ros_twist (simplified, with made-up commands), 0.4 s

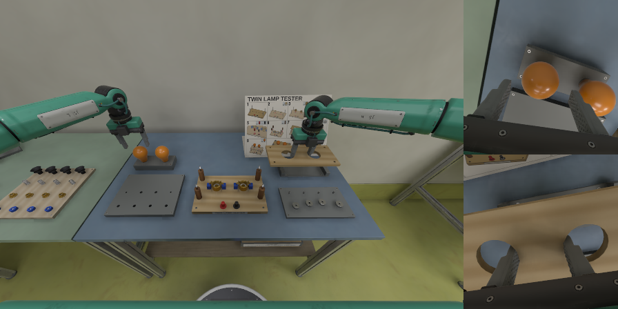R 620 -290 113, -1 -1 -100, 0 -100 1, 57. L 668 418 130, 0 0 -100, 17 -99 0, 79. Base. Head 0 42. Camera 139 0 553, 74 0 -67, 0 -100 0

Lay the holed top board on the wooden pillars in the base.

right_twist: {linear: {x: -0.075, y: 0.226, z: 0.036}, angular: {x: 0.00, y: 0.00, z: 0.00}}
right_gripper: {position: 0.047}
left_twist: {linear: {x: 0.001, y: 0.001, z: -0.001}, angular: {x: 0.00, y: 0.00, z: 0.00}}
left_gripper: {position: 0.079}
cmd_vel: {linear: {x: 0.000, y: 0.000}, angular: {z: 0.000}}
head: {pan: 0.00, tilt: 0.00}
